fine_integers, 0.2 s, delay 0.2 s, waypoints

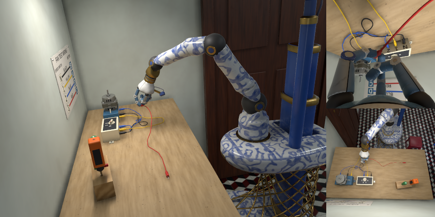R 580 -268 143, 43 -16 -89, 74 63 25, 11, tips 0 -18 138, -18 -10 95, 1 2 140. Base. Camera 613 1056 664, -11 -91 -39, -98 16 -10
57958,-26796,14306,11844,23904,740,1103,0,-1800,13823,-1776,-996,9497,83,201,13990,0,0,0

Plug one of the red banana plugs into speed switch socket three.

59650,-34420,11540,5736,25473,-1385,1272,0,-963,13366,-1777,-989,9564,360,-1276,13233,-7,60,-1
